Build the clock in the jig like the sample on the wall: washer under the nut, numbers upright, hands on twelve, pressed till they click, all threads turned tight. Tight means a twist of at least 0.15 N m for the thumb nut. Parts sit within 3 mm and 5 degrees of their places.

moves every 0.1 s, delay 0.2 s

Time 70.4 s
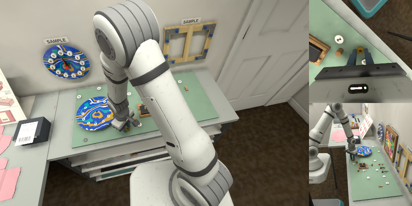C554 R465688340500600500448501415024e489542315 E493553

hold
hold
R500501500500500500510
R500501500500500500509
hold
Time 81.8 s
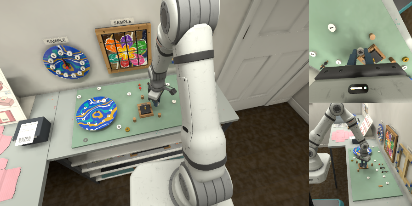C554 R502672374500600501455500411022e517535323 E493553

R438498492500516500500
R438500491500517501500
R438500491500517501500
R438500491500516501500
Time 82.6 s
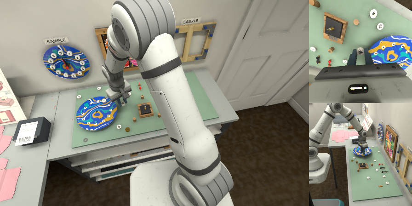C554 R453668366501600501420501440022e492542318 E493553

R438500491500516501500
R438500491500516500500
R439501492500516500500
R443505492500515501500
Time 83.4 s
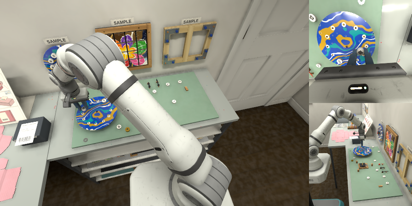C554 R405671359501600500402501481022e467561315 E493553

hold
hold
hold
hold
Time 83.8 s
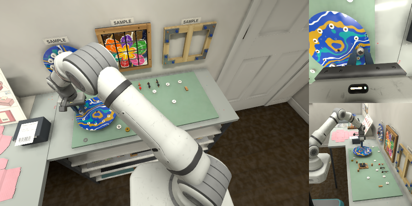C554 R403676358500600500402500482022e466563316 E493553

R500502500
R500505501500501500500
R500507501
R500508501
R501505500
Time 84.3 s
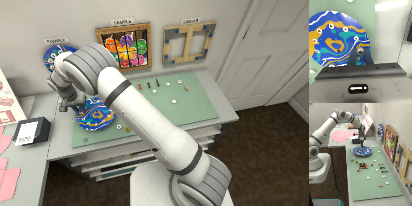C554 R403677359500600500402500482022e466564316 E493553

hold
hold
hold
R500500499500500500510
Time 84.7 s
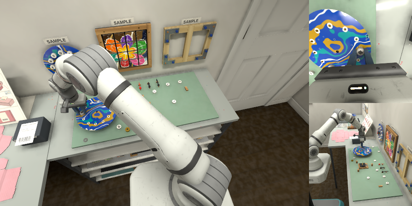C554 R403679359500600500402500482022e465565317 E493553

R500500500500500500507
hold
R500500500
hold
hold
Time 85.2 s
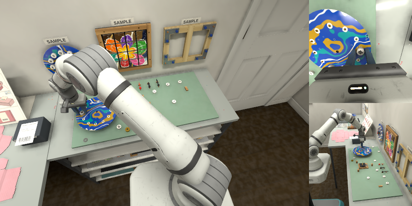C554 R403679359500600500402500482029e465565317 E493553

R502490501500499500500
R507481503500497501517
R523481510499491503500
R540490517498485505500
R552496523497481506500
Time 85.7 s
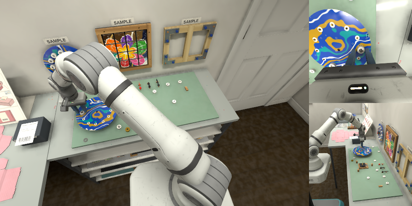C554 R405674360499600500402499479029e469560317 E493553

R556499524497480507500
R554500523497480507500
R549500521497481506500
R537502516498486504500
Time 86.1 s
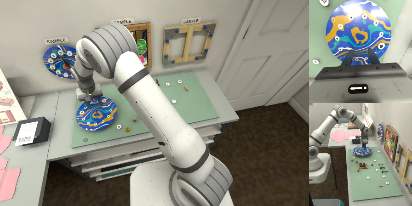C554 R426673369490599495412489455046e483552324 E493553

R524505510498491502500
R510504504
R503502501
R500500500
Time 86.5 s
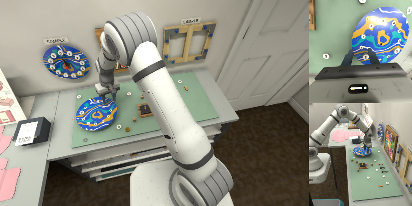C554 R440674375486598489422482440046e490552328 E493553

hold
R500501500
R499506500500499500500
R499512501
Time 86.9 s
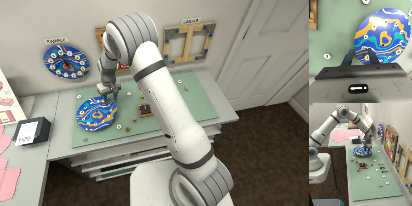C554 R440674375486598489422483440046e490552328 E493553

R499516501
R500515500
R500509499
R500503500
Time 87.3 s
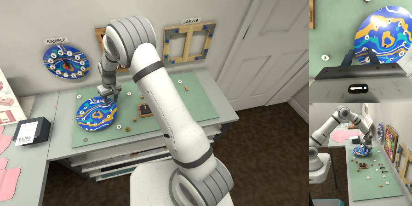C554 R440679376486598489422483439046e488555331 E493553

hold
R500500500500500500460
R500500500500500500460
R500500500500500500460
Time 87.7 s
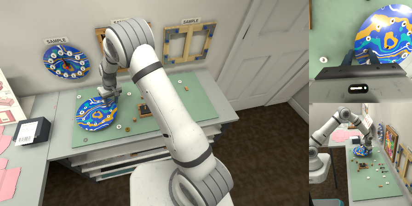C554 R440681376486598489422483439046e488556331 E493553

R500500500500500500462
hold
hold
R500490500
R503480500
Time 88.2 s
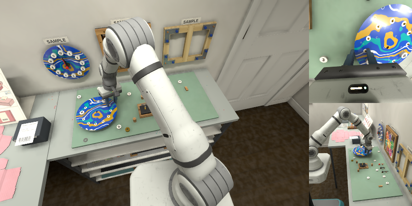C554 R440681376486598489423482439036e488556331 E493553

R516470499500503500500
R532468499500506500500
R547477499500510501500
R557491499499511501500
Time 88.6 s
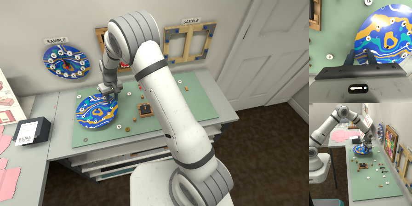C554 R446671376486599490420483442036e494548327 E493553

R561499499499512500500
R562499499499512500500
R562499499500513500500
R562499499500512500500
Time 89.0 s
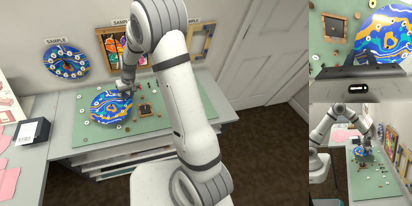C554 R470668375484598492411483457036e507540325 E493553

R559500499500511500500
R554500499500511500500
R541502499500508500500
R526503500500505500500
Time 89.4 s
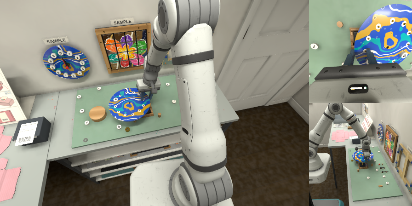C554 R495668375483598496405483472036e520536324 E493553

R511503500
R503501500
hold
hold
